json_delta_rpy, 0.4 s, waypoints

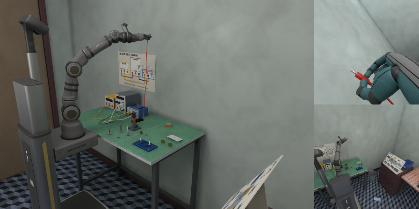R 503 -241 624, 99 -10 -7, -10 -99 0, 1, tips 15 29 90, 16 47 91, 6 38 52. Base. Camera -568 -1264 649, 71 63 -30, 67 -74 2

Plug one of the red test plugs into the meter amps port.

{"arm": {"position": {"x": 0.6, "y": -0.1, "z": 40.8}, "grip": 0.00, "thumb": {"thumb_x": 0.5, "thumb_y": 4.6, "thumb_z": -2.0}, "index": {"index_x": 1.1, "index_y": -5.8, "index_z": -3.8}, "middle": {"middle_x": 0.0, "middle_y": -1.0, "middle_z": 0.8}}, "base": {"forward": 0.0, "left": 0.3, "turn_left": 0.0}}
